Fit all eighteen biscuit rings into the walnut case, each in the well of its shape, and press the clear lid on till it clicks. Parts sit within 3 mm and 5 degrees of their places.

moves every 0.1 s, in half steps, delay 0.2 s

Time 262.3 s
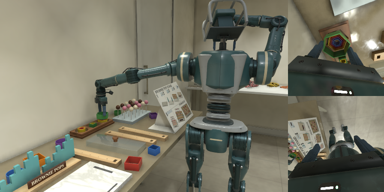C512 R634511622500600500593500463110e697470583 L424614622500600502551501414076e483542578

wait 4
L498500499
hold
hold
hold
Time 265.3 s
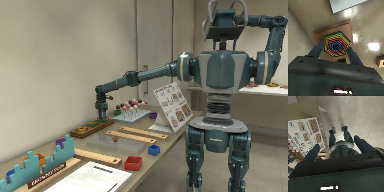C512 R634511622500600500593499463110e697470583 L424624621500600502552502415076e484546580

hold
L500500500500500500500
hold
hold
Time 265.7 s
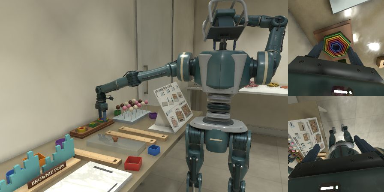C512 R635511622500600500593500463110e697470583 L424624621500600502552502415076e483546581

hold
hold
hold
L500500500500500500510
L500500500500500500508
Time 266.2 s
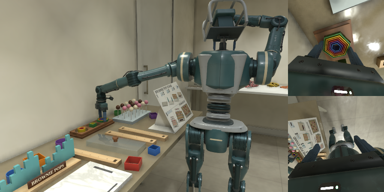C512 R634511622500600500593499463110e697470583 L424624621500600502552502415076e483546580

hold
hold
L500498500
L500486500
L501474503500502500500
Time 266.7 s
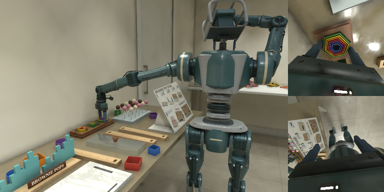C512 R634511622500600500593499463110e697470583 L424624621500600502552502415084e483546580

L510460520499508502500
L521454541499516502485
L528464562498526504500
L530482576497532505500
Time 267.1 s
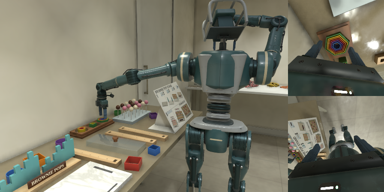C512 R634511622501600500593499463110e697470583 L425618624499600502549502413084e483543579

L531494583497534505500e495496544
L530498583497534505500e497500549
L530498583497536505500e501500549
L530498583499536506500
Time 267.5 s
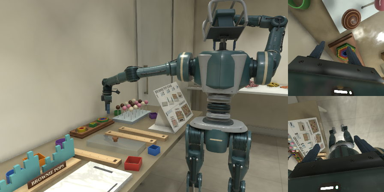C512 R634511622500600500593499463110e697470583 L431614639496600500528501404069e482540584

L528498582499536506500
L528500582500534504500
L527502583500530504500
L527504583500522504500
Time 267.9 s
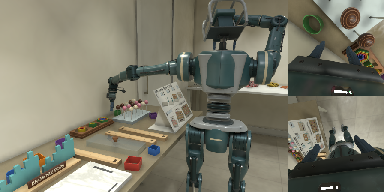C512 R634511622501600500593499463110e697470583 L437614656491600501503501400069e482539595

L524508576501512503500
L517514561
L511518538
L506516520
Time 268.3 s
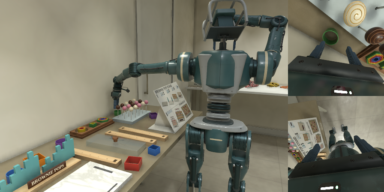C512 R634511622500600500593499463110e697470583 L443616673490599502489501401069e485535610

L502512505
hold
hold
hold
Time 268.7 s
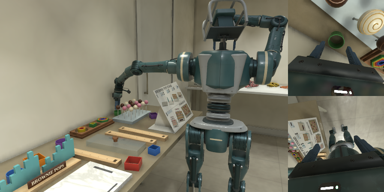C512 R634511622500600500593499463110e697470583 L444618677490599502489501401069e488533619

hold
L500506500
L500512500
L500520500
L500524500
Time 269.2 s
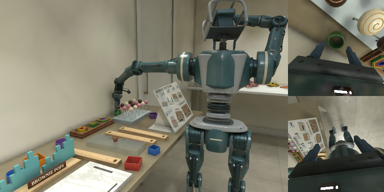C512 R634511622500600500593499463110e697470583 L444619676490599502489501401069e488533619

L500524500
L500522500
L499516502
L500510500
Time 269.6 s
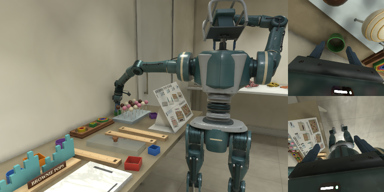C512 R634511622500600500593499463110e697470583 L444624676490599502489501401069e491533623

hold
hold
L500500500498500499485
hold
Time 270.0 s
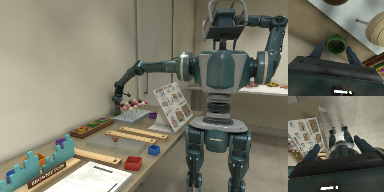C512 R634511622500600500593499463110e697470583 L444626677490599502489501401069e492534626

hold
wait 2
L500500500500500500497
L500498500500500500497
L500486500500500500497
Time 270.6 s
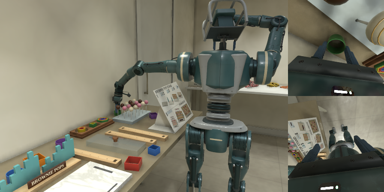C512 R634511622500600500593499463110e697470583 L444626677490599502489500401056e492534627

L504468502
L514444504
Re501500498 L521420508500502500500e469494434
L522400510500504500500
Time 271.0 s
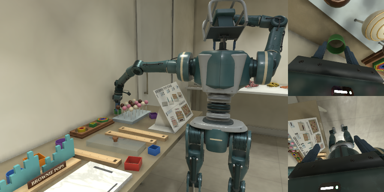C512 R634511622500600500593499463110e697470583 L445622677490599501489500401056e491533624

L521380512499506502500
L526364521502510501500
L535384523502514501500
L556426535500524500500
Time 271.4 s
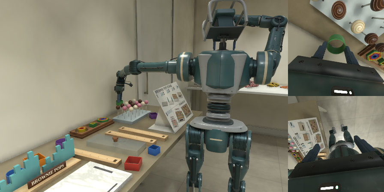C512 R634511622501600500593499463110e697470583 L449601679490599502486501401056e486532612

L572458545498532499500
L574484548498534499500
L563496539501528498500
L544500528501520498500
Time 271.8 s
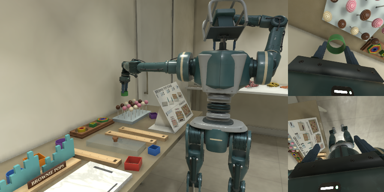C512 R634511622501600500593499463110e697470583 L461587686490599504468501405056e485531611

L527500517501512498500
L514500509500506500500
L505500503
hold
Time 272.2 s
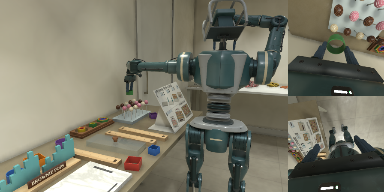C512 R634511622500600500593499463110e697470583 L469587692491599506457501410056e486530615

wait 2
B495501501
B487502504
B477504507
B468505509
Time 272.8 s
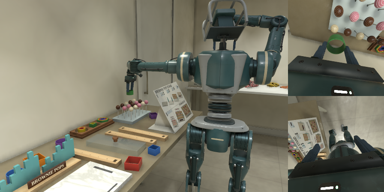C512 R634511622500600500593500463110e697470583 L469587692491599505456501410056e486530614

B459507511
B451508514
B444509516
B438510517
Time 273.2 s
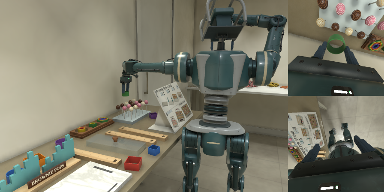C512 R626511612500600500594500465110e690470574 L459587677491599505459501409056e478530601

B434511518
B431511519
B429511520
B428511521
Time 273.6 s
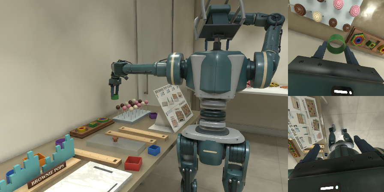C512 R610511590500600500595499470110e676470557 L441587648491599505463501407056e463530573

B429511520
B431511519
B435510518
B440509518
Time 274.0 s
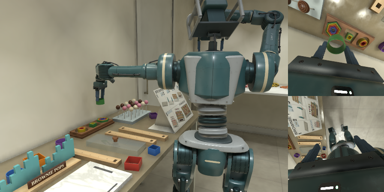C512 R593511564501600500597499475110e660470535 L420587612491599504469501405056e447530538

B445509516
B452508514
B460507511
B469505509
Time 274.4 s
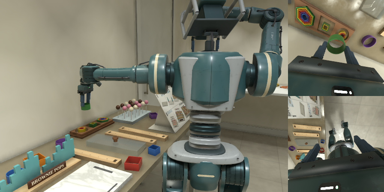C512 R579511541501600500598499480110e648470515 L404586580490599504473501404056e435530508

B478504506
B488502503
hold
hold
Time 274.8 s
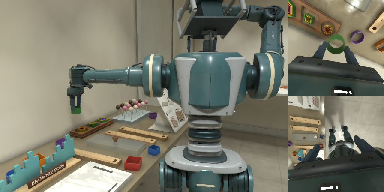C512 R572511528501600500599499483110e642470504 L396586562490599504476501403056e429530491

hold
hold
hold
hold
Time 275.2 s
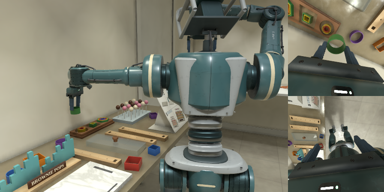C512 R572511528500600500599499483110e642470503 L396587562490599504476501403056e429530490

hold
L503500512
L506500525
L512504545
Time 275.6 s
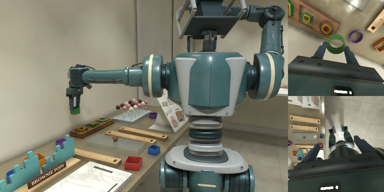C512 R572511528500600500599499483110e641470503 L396587561490599504476501403056e429530490

L513514557
L511540552
L507568537
L503584521
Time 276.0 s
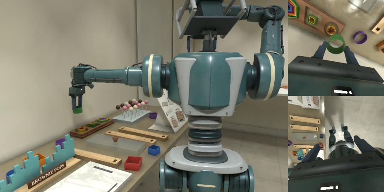C512 R572511527500600500599499483110e641470503 L398588570491599504476501403056e431530498

L501584512
L500572504
L501560503
L502542501
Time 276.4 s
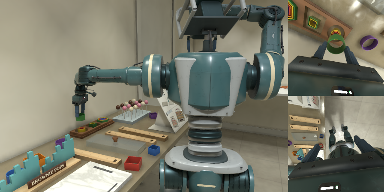C512 R572511527501600500599499483110e641470503 L399603575491599503476501403056e434532506

L500526500
L500512500
hold
hold
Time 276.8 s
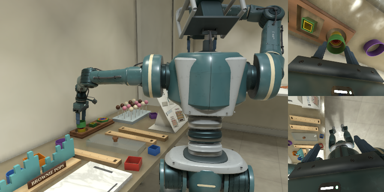C512 R572511527500600500599499483110e641470503 L399613575491599503476501403056e435535509

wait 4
L501498503
hold
hold
hold
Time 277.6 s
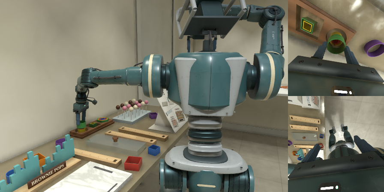C512 R572511527501600500599499483110e641470503 L399614575490599503476501403056e435535509

hold
L499504502
L497506501
L499510502
L500510500
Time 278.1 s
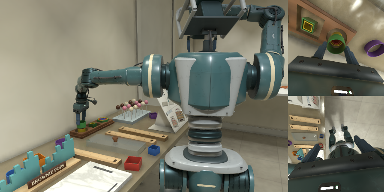C512 R572511527501600500599499483110e641470503 L399614576490599504476501403056e435535510

L500510500
L500510500
L500510500
L500510500
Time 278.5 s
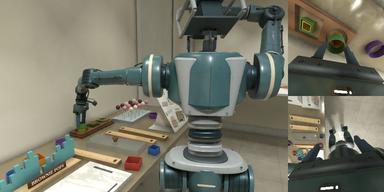C512 R572511527501600500599499483110e641470503 L399616576491599503476501403056e436536511

L500510500
L502510501
L500510500
L500510500
